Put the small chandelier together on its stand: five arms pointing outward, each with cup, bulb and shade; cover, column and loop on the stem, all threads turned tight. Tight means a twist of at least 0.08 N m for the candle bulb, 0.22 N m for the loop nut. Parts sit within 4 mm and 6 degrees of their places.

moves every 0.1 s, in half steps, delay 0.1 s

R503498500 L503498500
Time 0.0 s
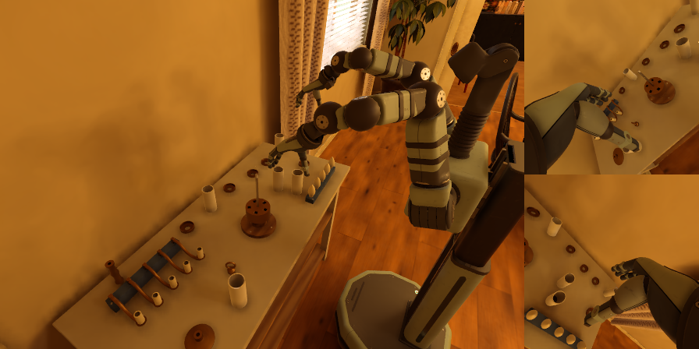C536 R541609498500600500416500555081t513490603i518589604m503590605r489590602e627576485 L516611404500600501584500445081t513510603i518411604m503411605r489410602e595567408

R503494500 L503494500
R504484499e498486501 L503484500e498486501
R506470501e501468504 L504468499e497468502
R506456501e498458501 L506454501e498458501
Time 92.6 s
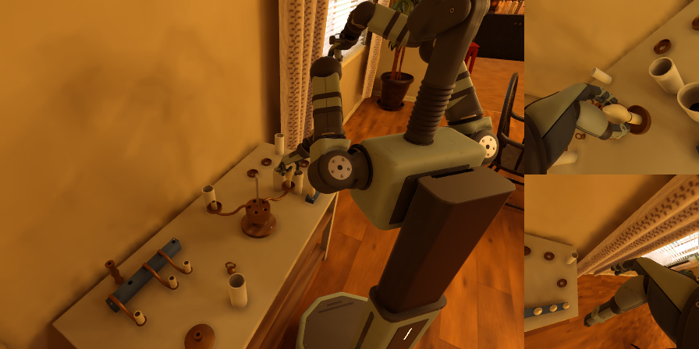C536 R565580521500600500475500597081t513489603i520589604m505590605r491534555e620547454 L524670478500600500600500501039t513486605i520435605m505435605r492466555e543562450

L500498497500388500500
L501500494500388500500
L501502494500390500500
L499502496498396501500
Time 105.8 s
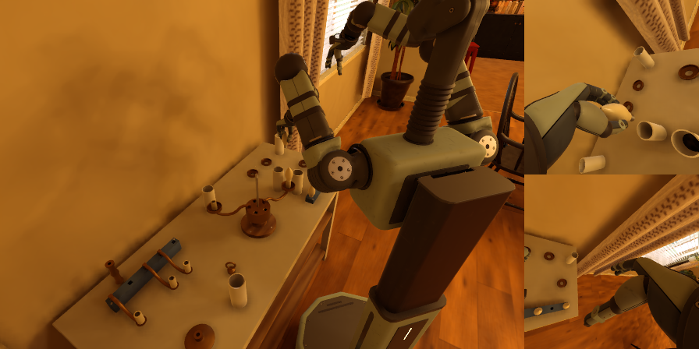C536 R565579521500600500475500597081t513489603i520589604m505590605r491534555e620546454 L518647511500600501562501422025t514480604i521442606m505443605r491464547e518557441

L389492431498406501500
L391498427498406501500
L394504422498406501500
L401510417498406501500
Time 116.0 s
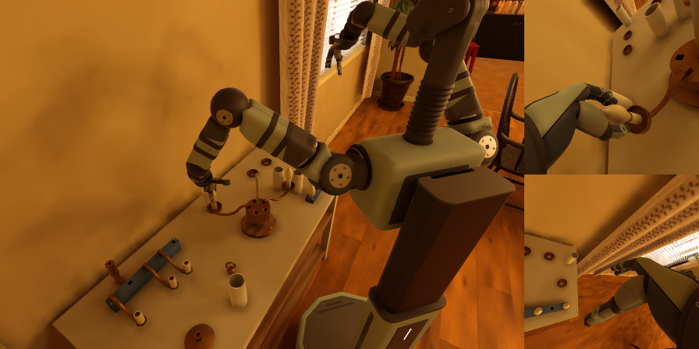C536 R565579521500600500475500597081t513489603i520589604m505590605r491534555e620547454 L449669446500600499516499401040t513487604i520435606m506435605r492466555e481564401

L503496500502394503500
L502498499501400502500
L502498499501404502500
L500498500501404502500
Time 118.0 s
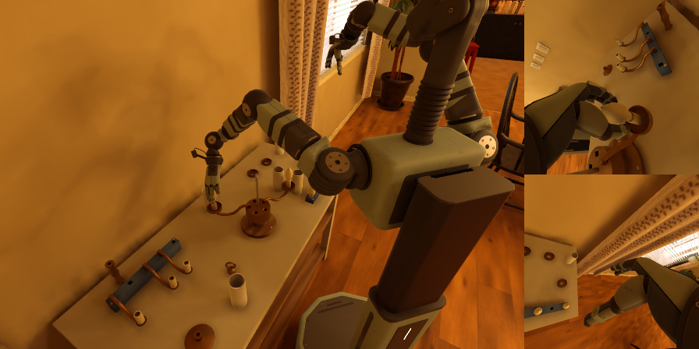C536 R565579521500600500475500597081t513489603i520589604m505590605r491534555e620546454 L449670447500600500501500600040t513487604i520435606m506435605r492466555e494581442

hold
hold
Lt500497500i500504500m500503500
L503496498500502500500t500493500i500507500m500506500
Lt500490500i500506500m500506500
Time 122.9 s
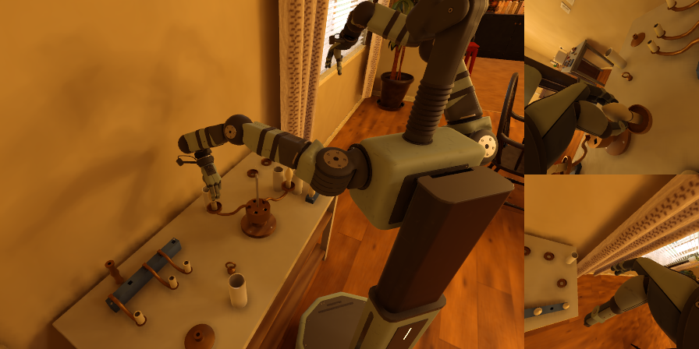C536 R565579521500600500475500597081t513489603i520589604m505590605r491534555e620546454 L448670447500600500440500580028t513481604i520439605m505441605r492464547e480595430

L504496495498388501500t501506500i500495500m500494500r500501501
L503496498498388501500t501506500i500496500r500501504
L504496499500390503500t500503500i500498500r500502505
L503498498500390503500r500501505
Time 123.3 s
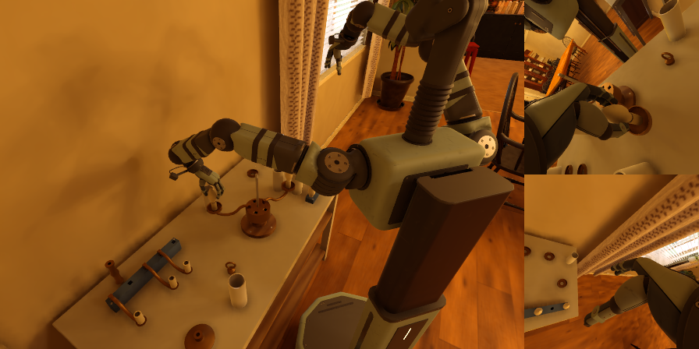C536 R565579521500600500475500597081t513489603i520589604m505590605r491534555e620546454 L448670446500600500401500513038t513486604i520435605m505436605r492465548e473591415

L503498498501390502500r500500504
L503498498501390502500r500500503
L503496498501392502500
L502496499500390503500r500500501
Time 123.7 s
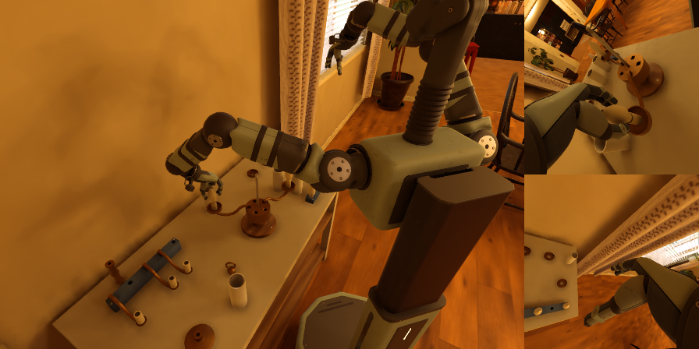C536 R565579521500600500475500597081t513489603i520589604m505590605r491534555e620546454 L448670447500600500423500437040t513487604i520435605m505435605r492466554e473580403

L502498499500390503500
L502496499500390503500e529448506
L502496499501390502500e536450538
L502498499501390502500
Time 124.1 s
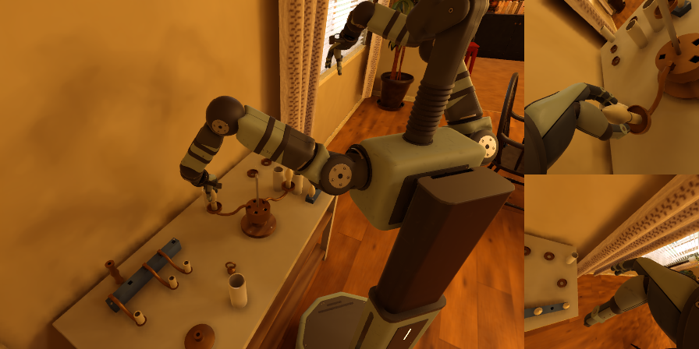C536 R565579521500600500475500597081t513489603i520589604m505590605r491534555e620546454 L448670446500600499493499400039t513487604i520435605m505435605r492466555e478567398

L503498500501392502500
L503496500500396503500
L502496499500402503500
L500498500502404503500
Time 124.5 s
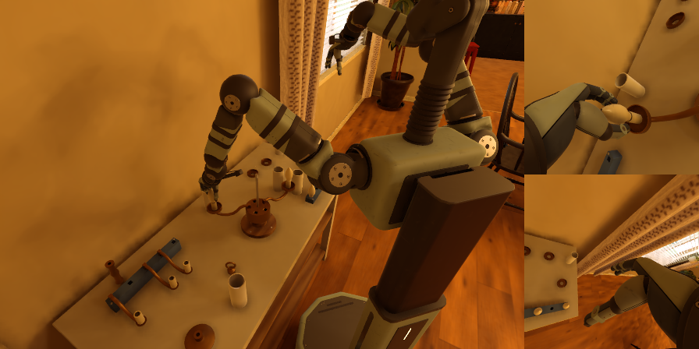C536 R565579521500600500475500597081t513489603i520589604m505590605r491534555e620546454 L448670446501600499566499425039t513487604i520435605m505435605r492466555e486559407

L501498502502404503500
L503498500501400502500
L502498499500394503500
L500498497500390503500
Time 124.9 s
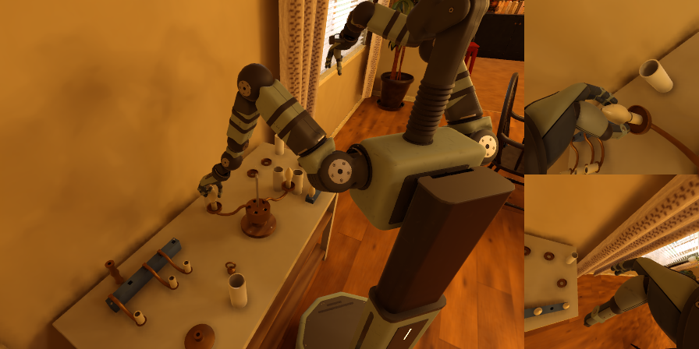C536 R565579521500600500475500597081t513489603i520589604m505590605r491534555e620546454 L448670447501600500599499486039t513487604i520435605m505435605r492466555e495559424

L500496497501388502500
L500498497501388502500
L502500496500388503500
L504502495500392503500
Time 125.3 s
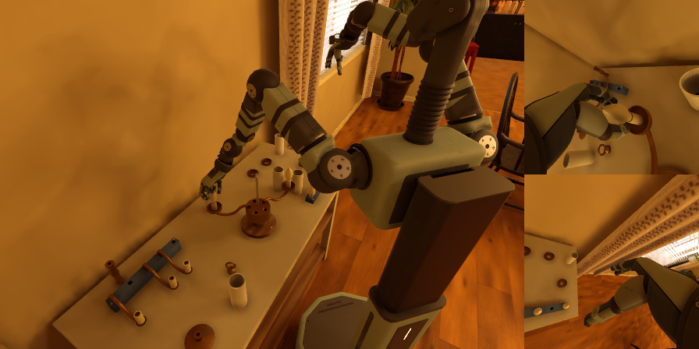C536 R565579521500600500475500597081t513489603i520589604m505590605r491534555e620546454 L448670447501600500578499563039t513487604i520435605m505435605r492466555e499566437

L503502498501402502500
L503500498500422500500
L506498498500450500500
L505498496500474500500
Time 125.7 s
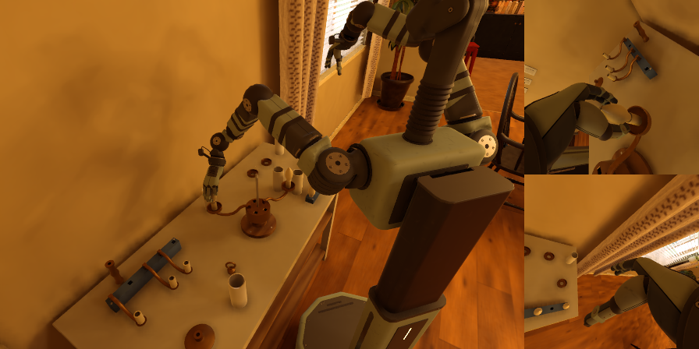C536 R565579521500600500475500597081t513489603i520589604m505590605r491534555e620546454 L448671447500600500519500598039t513487604i520435605m505435605r492466555e495578441

hold
L503498498500498500500
hold
L502498499
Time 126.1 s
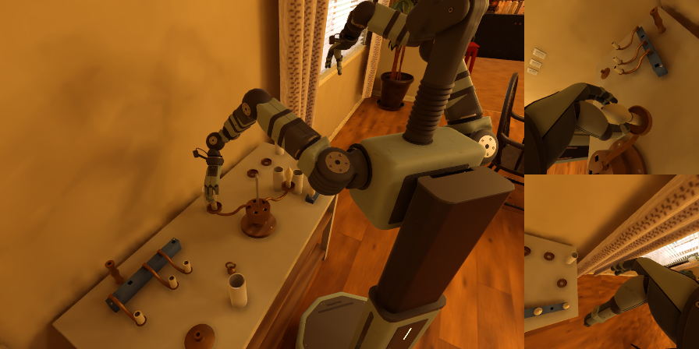C536 R565579521500600500475500597081t513489603i520589604m505590605r491534555e620546454 L448671447500600500507500600039t513487604i520435605m505435605r492466555e494581442

hold
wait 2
Lt500497500i500503500m500503500
Lt500493500i500507500m500506500
Lt500490500i500507500m500509500
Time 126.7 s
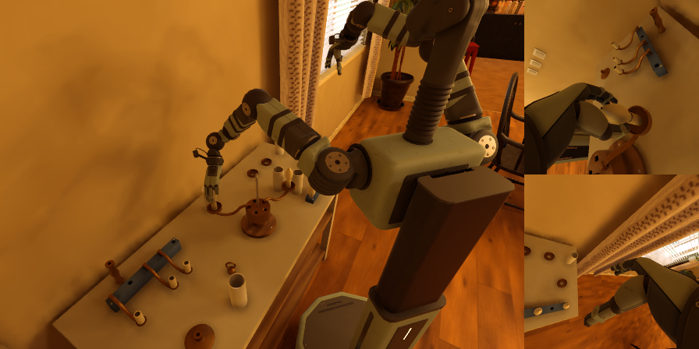C536 R565579521500600500475500597081t513489603i520589604m505590605r491534555e620546454 L448671447500600500507500600038t513486604i520435605m505436605r492466555e494581442

Lt500496500i500505500m500505500
Lt500501500i500501500m500505500
L503498498500508500500t500493498i499504499m500502499
L502498496500548500500t501485496i499507498m500505498r500500498
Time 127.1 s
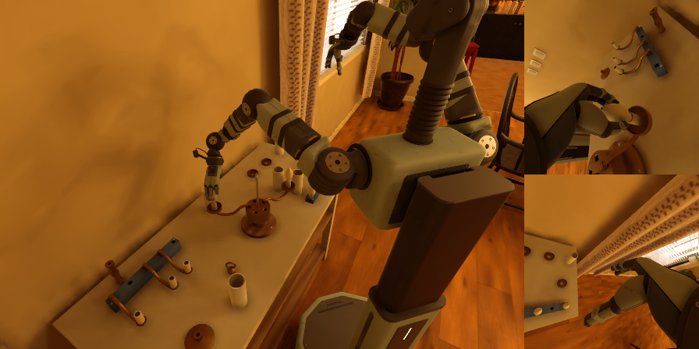C536 R565579521500600500475500597081t513489603i520589604m505590605r491534555e620546454 L448671447500600500507500600028t513482605i520441606m505442605r492466555e494581442

L503498498502588499500t502479494i499510497m500507497
L503496498503610500500r500500498
L502496496501612502500i499510498m500508497r500500498
L500496497500612500500r500500498
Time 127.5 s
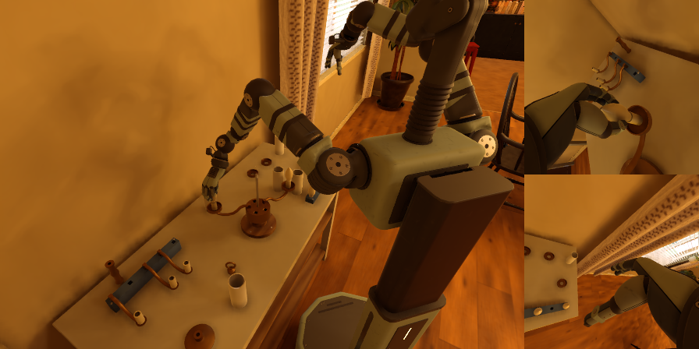C536 R565579521500600500475500597081t513489603i520589604m505590605r491534555e620546454 L448671446500600501557499582025t513480604i520442605m505443605r492466553e497571438

L500498500500612500500r500500498
L500498500503612500500
L502498499503608500500i499511497r500500498
L503498498500604500500
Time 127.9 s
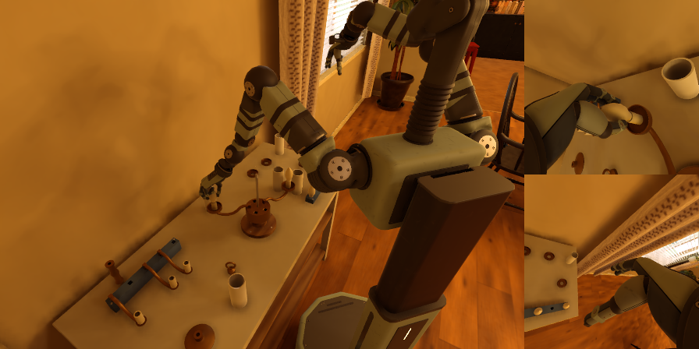C536 R565579521500600500475500597081t513489603i520589604m505590605r491534555e620546454 L448671446501600501599499513025t513479604i520441605m505443605r492466551e497561429

L503498498500598500500
L503498498500596500500r500499498
L503498500500598500500
L503498500502602499500
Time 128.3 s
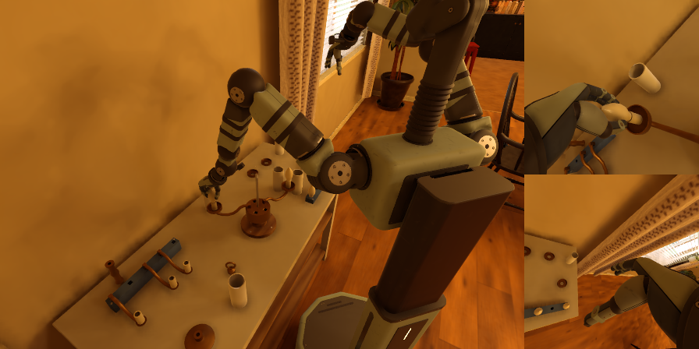C536 R565579521500600500475500597081t513489603i520589604m505590605r491534555e620546454 L448671446501600501583500444025t513479604i521442605m505443605r492466549e488558411

L503498500502608499500
L503498500500606500500r500499499
L504498499501590502500
L504498499502572499500
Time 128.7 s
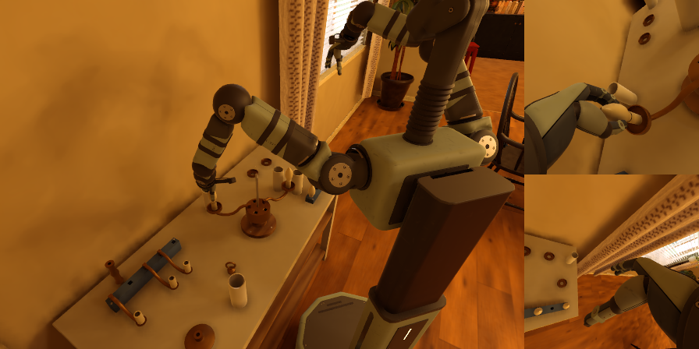C536 R565579521500600500475500597081t513489603i520589604m505590605r491534555e620546454 L448671446501600501521501402025t512479604i521442605m505443605r492465548e481565402

L504498499500562500500
L504498499500562500500
L504498499500562500500
L503498498500560500500
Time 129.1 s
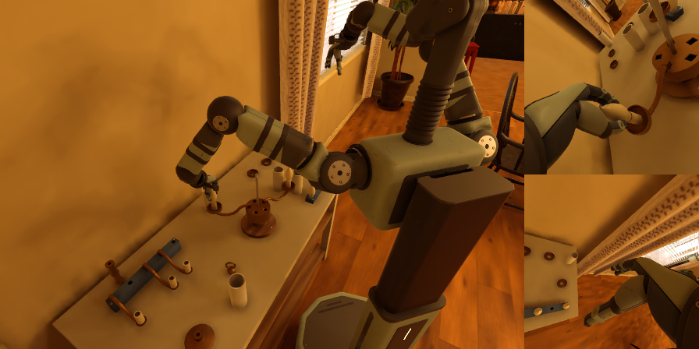C536 R565579521500600500475500597081t513489603i520589604m505590605r491534555e620546454 L448671446501600501466502406025t512480604i521442605m505443605r492464547e475574403

L503498498500560500500
L503498498500562500500
L504498499500560500500
L504498499500560500500
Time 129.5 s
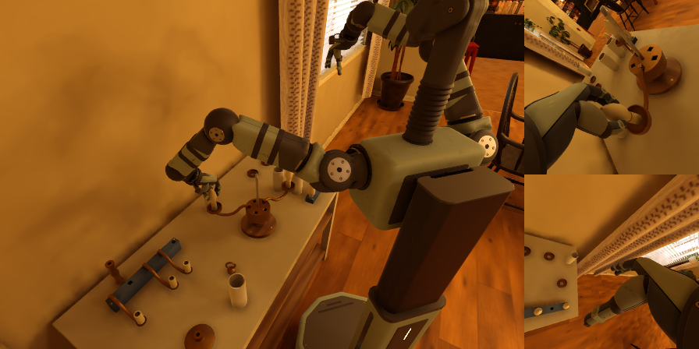C536 R565579521500600500475500597081t513489603i520589604m505590605r491534555e620546454 L448671446501600501432501427025t513480604i521442605m505443605r492464547e473580405

L503498498500560500500
L505498496500562500500
L505498496500562500500
L505498496500560500500
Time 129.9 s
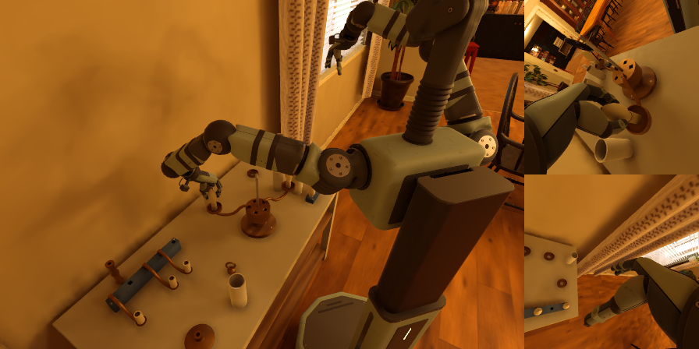C536 R565579521500600500475500597081t513489603i520589604m505590605r491534555e620546454 L448671446501600501407501464025t514480604i521442605m505443605r492464547e471589408

L505498496500560500500
L506496498500556500500
L505496496500542500500
L505498496500528500500t495481494
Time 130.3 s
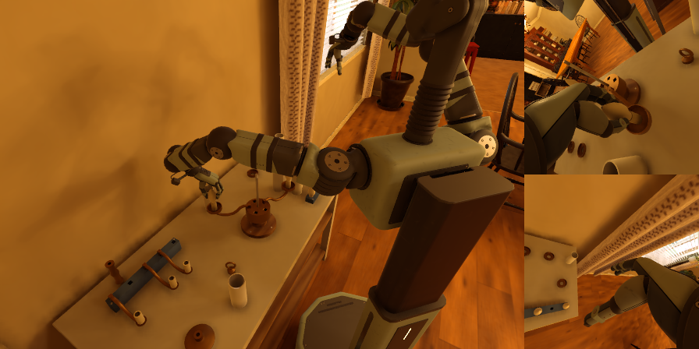C536 R565579521500600500475500597081t513489603i520589604m505590605r491534555e620546454 L448671446501600500400501506024t518479604i520441605m505444604r492464547e471596413

L505496496500490500500t492481494
hold
Lt491482494
hold
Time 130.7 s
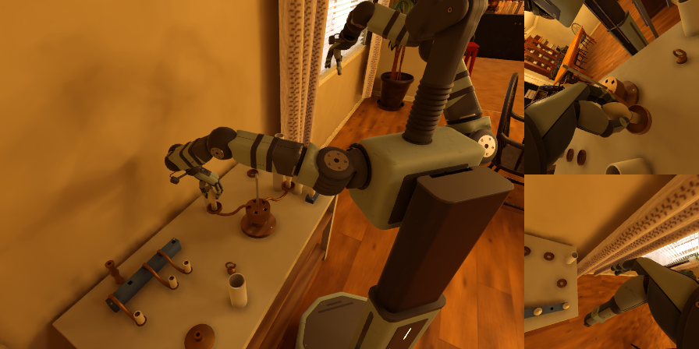C536 R565579521500600500475500597081t513489603i520589604m505590605r491534555e620546454 L448671446502600500400502508024t518479604i520441605m505444604r492464547e471596413

hold
Lt495489498i499507499m501504499
L505494496t499498500i500501500m500501500
Lt501500500i500499500m500499500
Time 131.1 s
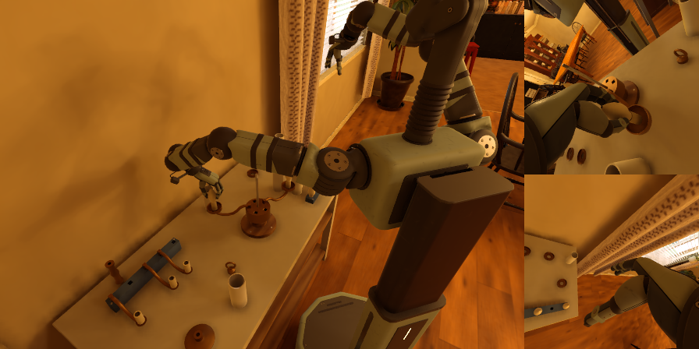C536 R565579521500600500475500597081t513489603i520589604m505590605r491534555e620546454 L448671447501600500400501508024t517479604i520441605m505444605r492464547e471596413

L505492496t500500499
L503484498t499500500i500499500m500499500
L503474498t499501500m500499500
L505460496t499504500i500497500m500496500
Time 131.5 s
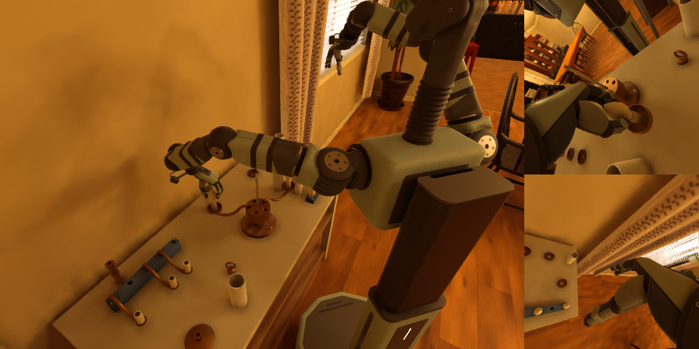C536 R565579521500600500475500597081t513489603i520589604m505590605r491534555e620546454 L448670446501600500400501508028t518481604i521439606m504442605r492464547e471595413

L505450494500494500500t498507500i500494500m500492500r500501503
L506448488500480500500t496506500m501493500r500501504
L506456478500466500500r500501504
L506478468501446502500t497501500i499499500r500501505
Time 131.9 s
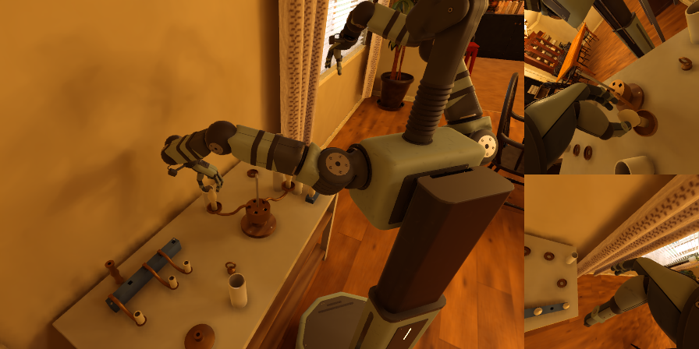C536 R565579521500600500475500597081t513489603i520589604m505590605r491534555e620546454 L448660445501600500400501502040t516487604i521434606m505435605r492465549e471589409

L509498458500430503500m500499500r500501504
L510514453498418501500r500501503
L508524447500408500500
L505530444501404502500r500500501
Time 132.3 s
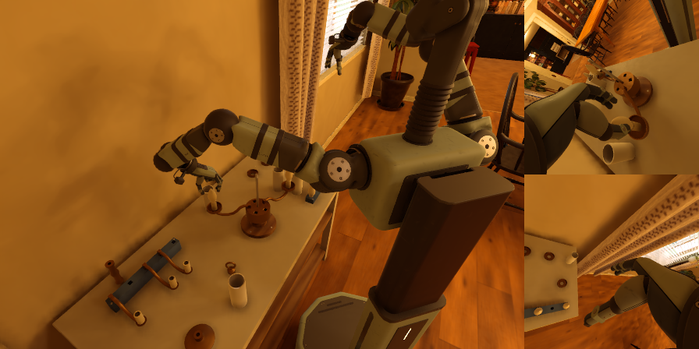C536 R565579521500600500475500597081t513489603i520589604m505590605r491534555e620546454 L449659438501600500411501455042t513488604i520433606m505434605r492466554e474578405

L507532442500404503500e517458480
L507532442498406501500
L505530444498406501500
L505530446500406503500
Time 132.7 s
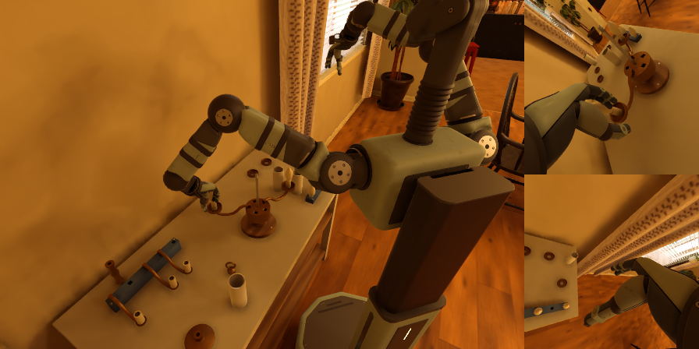C536 R565579521500600500475500597081t513489603i520589604m505590605r491534555e620546454 L450666426500600501461501408042t513488604i520433606m505433605r492466555e478569401

L505530449500406503500
L500532450498406501500e500500500
L491530454498406501500e496508515
L479530458500406503500e496510515
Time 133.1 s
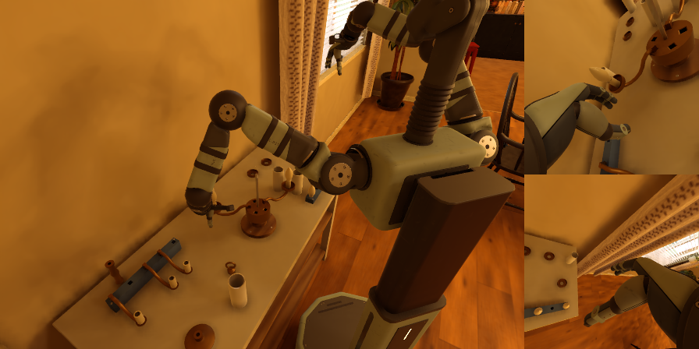C536 R565579521500600500475500597081t513489603i520589604m505590605r491534555e620547454 L450673416500600500530500404042t513488604i520433606m505433605r492466555e479566398

L471530464500406503500
L465530466500406503500
L460528470500406503500
L458528471501406502500
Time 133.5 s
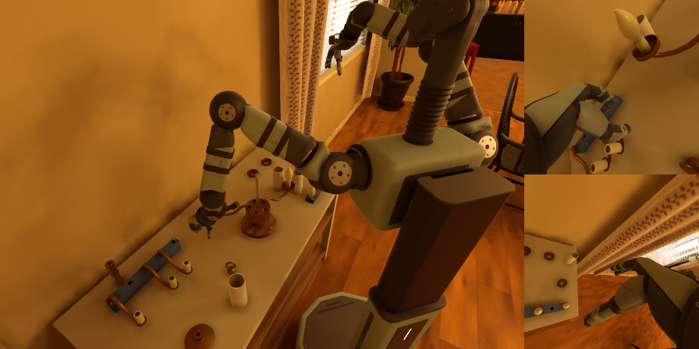C536 R565579521500600500475500597081t513489603i520589604m505590605r491534555e620547454 L444681408500600500584499446042t513488604i520433606m505433605r492466555e479568402

L457528472501406502500e496522535
L457528472500406503500e489534528
L456530471500404503500
L456528471500404503500
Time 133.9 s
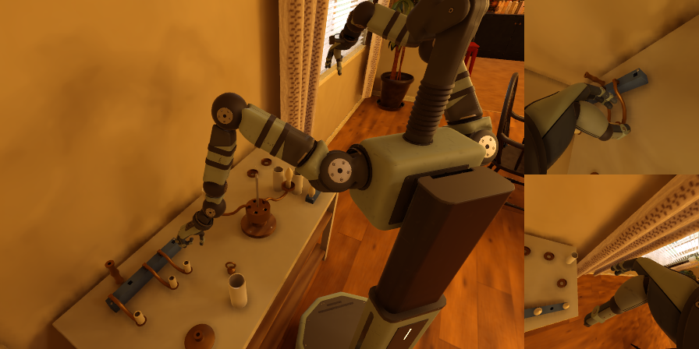C536 R565579521500600500475500597081t513489603i520589604m505590605r491534555e620546454 L435688402501600500599499512042t513488604i520433606m505433605r492466555e478572409

L458528471500406503500
L465524474498420501500
L473520478500434500500
L481512484501452502500
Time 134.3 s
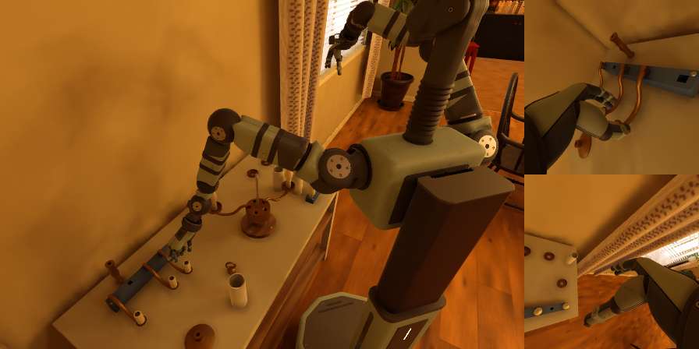C536 R565579521500600500475500597081t513489603i520589604m505590605r491534555e620546454 L426694396501600500571500570042t513488604i520433606m505433605r492466555e474584411

L490506490501470502500
L496502495500486500500
hold
hold
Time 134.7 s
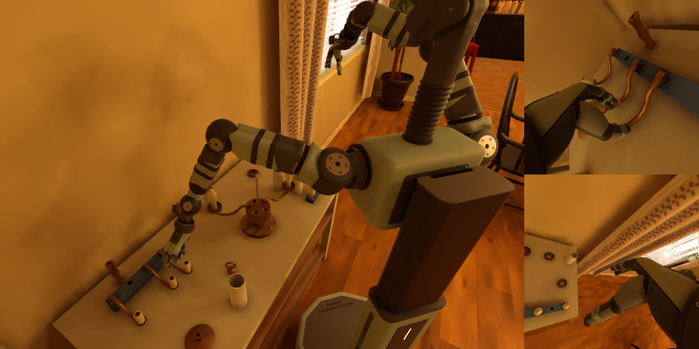C536 R565579521500600500475500597081t513489603i520589604m505590605r491534555e620546454 L423696394501600501551499586042t513488604i520433606m505433605r492466555e472590411

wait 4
L502496499
hold
L502498499
hold
hold
L502506499t499498500i500502500m500501500
